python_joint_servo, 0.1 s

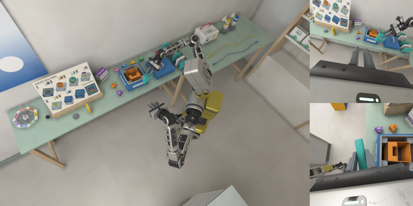R joints -53 133 56 104 -50 39 -26, 494 -102 249, 29 60 -74, 90 -43 0, 23. L joints 87 88 -28 123 -64 79 13, 342 272 450, 70 -49 -53, -57 -82 0, 16. Torso joints 435. Base. Camera 202 827 1509, 10 -48 -87, -94 -34 8
right.servo_j([-0.922, 2.329, 0.971, 1.822, -0.873, 0.688, -0.453])
right.gripper.move(0.023)
left.servo_j([1.517, 1.532, -0.492, 2.154, -1.122, 1.387, 0.231])
left.gripper.move(0.016)
torso.move(0.435)
base.move(0.000, 0.000, 0.000)

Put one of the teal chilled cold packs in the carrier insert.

right.servo_j([-0.917, 2.326, 0.969, 1.829, -0.875, 0.685, -0.449])
right.gripper.move(0.000)
left.servo_j([1.518, 1.536, -0.491, 2.155, -1.118, 1.387, 0.230])
base.move(0.025, 0.002, 0.090)
